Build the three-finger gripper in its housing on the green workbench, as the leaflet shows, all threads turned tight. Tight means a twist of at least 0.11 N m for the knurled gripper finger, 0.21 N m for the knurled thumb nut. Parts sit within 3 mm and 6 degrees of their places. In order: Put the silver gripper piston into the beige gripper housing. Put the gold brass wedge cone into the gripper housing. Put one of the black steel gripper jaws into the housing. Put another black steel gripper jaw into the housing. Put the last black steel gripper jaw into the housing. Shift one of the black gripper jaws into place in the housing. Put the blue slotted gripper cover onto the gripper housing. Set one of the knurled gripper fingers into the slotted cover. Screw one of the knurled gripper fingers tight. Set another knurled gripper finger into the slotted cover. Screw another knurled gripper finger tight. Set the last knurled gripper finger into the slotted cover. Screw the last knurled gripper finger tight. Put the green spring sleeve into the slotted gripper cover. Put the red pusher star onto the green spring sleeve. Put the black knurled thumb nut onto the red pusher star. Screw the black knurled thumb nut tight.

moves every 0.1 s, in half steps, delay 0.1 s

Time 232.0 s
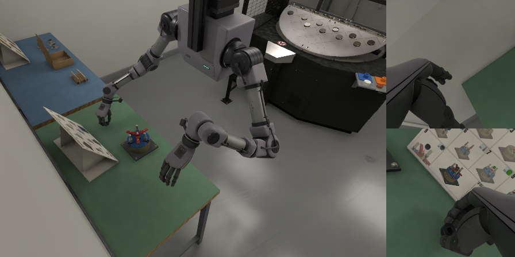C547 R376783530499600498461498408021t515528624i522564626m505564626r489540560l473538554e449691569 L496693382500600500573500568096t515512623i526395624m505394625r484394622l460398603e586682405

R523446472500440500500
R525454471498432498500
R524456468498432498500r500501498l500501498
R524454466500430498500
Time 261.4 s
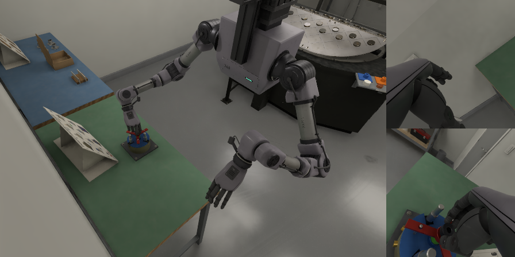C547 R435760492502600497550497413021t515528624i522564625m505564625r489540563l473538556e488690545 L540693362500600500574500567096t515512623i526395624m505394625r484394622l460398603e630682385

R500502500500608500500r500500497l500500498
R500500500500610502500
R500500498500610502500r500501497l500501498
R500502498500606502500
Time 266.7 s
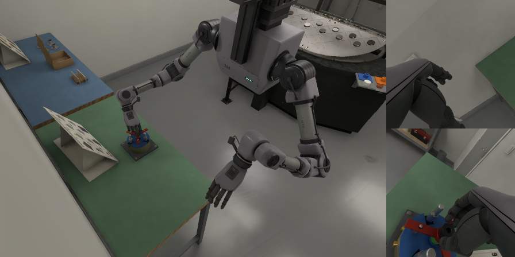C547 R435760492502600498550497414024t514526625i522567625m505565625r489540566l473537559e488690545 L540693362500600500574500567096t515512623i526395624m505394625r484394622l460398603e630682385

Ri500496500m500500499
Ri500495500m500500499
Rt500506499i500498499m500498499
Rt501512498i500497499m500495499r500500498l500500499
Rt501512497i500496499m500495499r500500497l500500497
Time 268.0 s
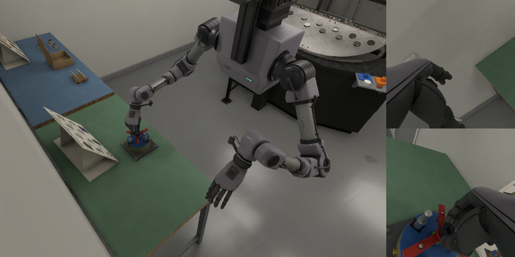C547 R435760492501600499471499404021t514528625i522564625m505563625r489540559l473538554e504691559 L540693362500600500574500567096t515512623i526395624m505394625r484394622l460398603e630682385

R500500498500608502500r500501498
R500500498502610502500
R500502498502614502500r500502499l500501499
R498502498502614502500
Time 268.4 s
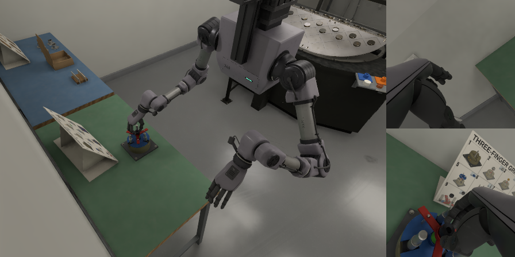C547 R434760492500600498411499454021t514528624i522564626m505563625r488542556l473539552e522699549 L540693362500600500574500567096t515512623i526395624m505394625r484394622l460398603e630682385

R498500498504618502500
R498500498504618500500
R498502498504618500500
R498500498504618500500
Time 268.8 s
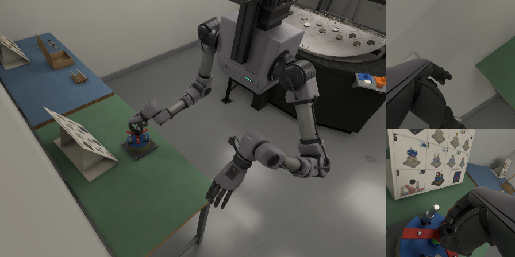C547 R434760492498600500407499537021t514527625i522564625m505563625r488543556l472540551e526704528 L540693362500600500574500567096t515512623i526395624m505394625r484394622l460398603e630682385

R498500498502616498500
R498500500502618498500
R498500500502618498500
R498500500502610498500t504516496i499494498l500501500
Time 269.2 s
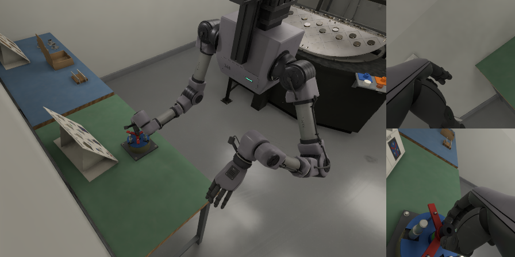C547 R434760492499600501469498595021t513527624i522563625m505563625r488543556l472540551e512702509 L540693362500600500574500567096t515512623i526395624m505394625r484394622l460398603e630682385

R498498500502574496500
R498498498502528496500
hold
hold
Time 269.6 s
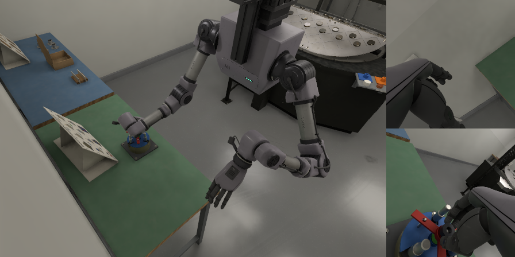C547 R434760492501600503522497598021t514528624i522564625m505563625r488543556l472540551e499696502 L540693362500600500574500567096t515512623i526395624m505394625r484394622l460398603e630682385

R498500500t503512497i499494498m500493497
R498500500500498500500t501505499i500498499m500497499
R498500500500492500500t500499500i500501500m500501500
R498500500500480500500
R498500500500444500500t500499500i500501500m500501500
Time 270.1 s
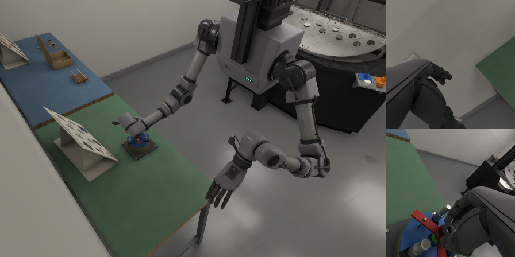C547 R434760492501600503519497598023t514527625i522565625m505564625r488543556l472540551e500697502 L540693362500600500574500567096t515512623i526395624m505394625r484394622l460398603e630682385

R500500498500408500500t500499500i500501500
R504502498500392500500t500497500i500503500m500502500
R502500498500388500500
R502498500500388500500i500502500m500502500
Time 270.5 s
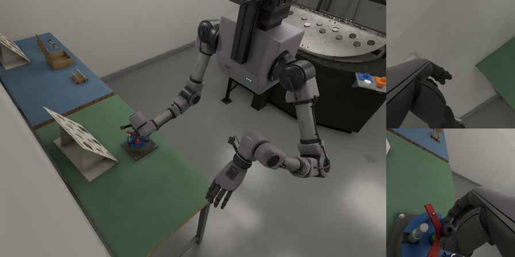C547 R434760491500600502462498592026t514525625i522567625m505566626r488543556l472540551e513702509 L540693362500600500574500567096t515512623i526395624m505394625r484394622l460398603e630682385

R502500500498388502500t501500500r500498504l500499503
R502502500498388502500t501501500r500497506l501498505
R502500500498390502500r500497507l501498506
R502498500498388500500t500501500r500499506l500498505
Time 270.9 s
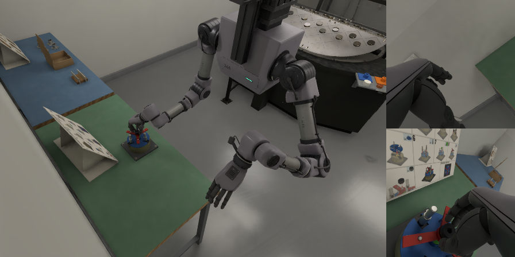C547 R434760491499600501406498534030t515524625i522569625m505568626r488541559l473539554e526704527 L540693362500600500574500567096t515512623i526395624m505394625r484394622l460398603e630682385

R502498502498388500500
R500498502498390502500r500500502l500500502
R500500502498388500500r500500501
R500500502498390498500r500500501
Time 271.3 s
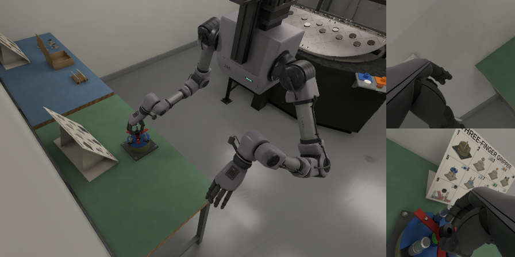C547 R434760491498600500412498453029t515525625i522569625m505568626r489540565l473537559e523700548 L540693362500600500574500567096t515512623i526395624m505394625r484394622l460398603e630682385

R500498502496392498500
R500498502496392498500
R500498500498390498500
R498496500498386498500
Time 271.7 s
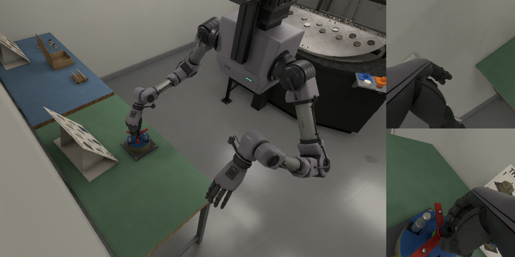C547 R435761492499600499472499404029t515525625i522569625m505568626r489540566l473538559e505691559 L540693362500600500574500567096t515512623i526395624m505394625r484394622l460398603e630682385

R498496500498388498500
R498498500498386496500
R500498498498390496500
R500496498498428496500
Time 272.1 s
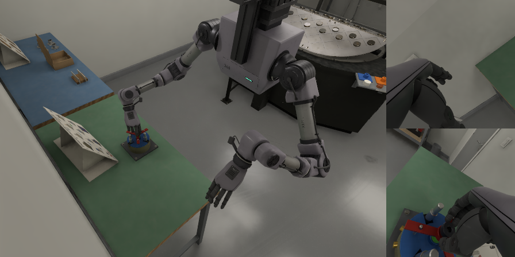C547 R434761492500600498552498415029t515525625i522569625m505568626r489540566l473538559e488690544 L540693362500600500574500567096t515512623i526395624m505394625r484394622l460398603e630682385

R502496498500470496500
hold
hold
Rt500502500i500499500m500498500
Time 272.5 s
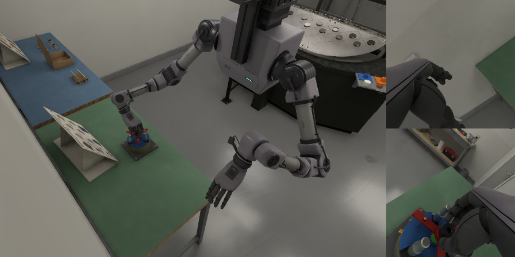C547 R435760492502600498577497436029t515525625i522569625m505568626r489540566l473538559e483690533 L540693362500600500574500567096t515512623i526395624m505394625r484394622l460398603e630682385

Rt500506500i500495500m500494500
hold
Rt500501500i500495500m500494500
Rt501505499i500498500m500497499
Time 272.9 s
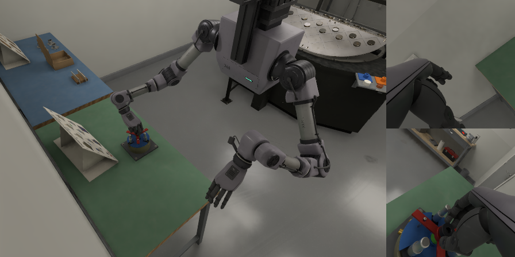C547 R435760492503600498577497436023t515527625i522565626m505564626r489540566l473538559e483689533 L540693362500600500574500567096t515512623i526395624m505394625r484394622l460398603e630682385

Rt501515496i500494498m500494497r500500498l500500498
Rt502525492i499491497m500490495r500500497
Rt503527491i499489496m500489495r500500497l500500497
R500500500500506500500i499488496m500488495r500500497
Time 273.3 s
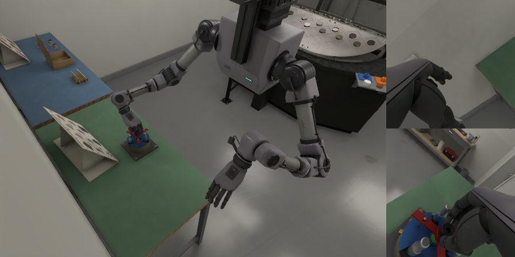C547 R435760492503600498577497436020t514528624i522564625m505563626r489540564l473538558e483690533 L540693362500600500574500567096t515512623i526395624m505394625r484394622l460398603e630682385

R500500500500542500500r500500497l500500498
R500500500502584500500r500500497l500500498
R502500500502608500500r500500497l500500498
R502500498500612502500
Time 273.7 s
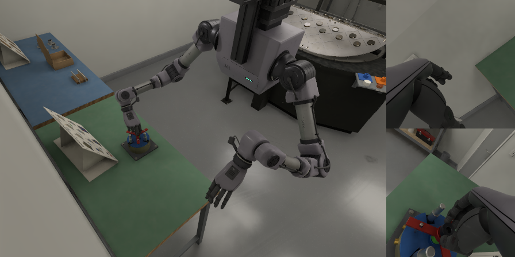C547 R435760492502600499545498411020t514528624i522564625m505563625r489540560l473538555e487690543 L540693362500600500574500567096t515512623i526395624m505394625r484394622l460398603e630682385

R502502500498614502500r500501497l500501498
R500502498498610502500
R500500498500608502500
R500500498500610502500r500501499l500501498
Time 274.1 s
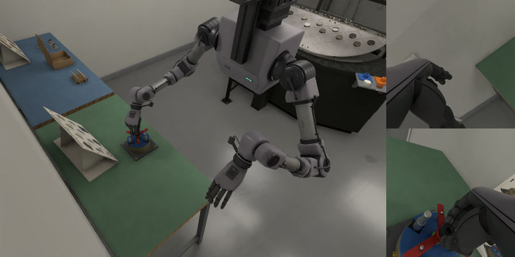C547 R435760492500600498465499406020t514528625i522564625m505563625r488541557l473539553e503691559 L540693362500600500574500567096t515512623i526395624m505394625r484394622l460398603e630682385

R500500498500610502500
R500500498502610502500
R498502496502610502500
R498502498502610502500
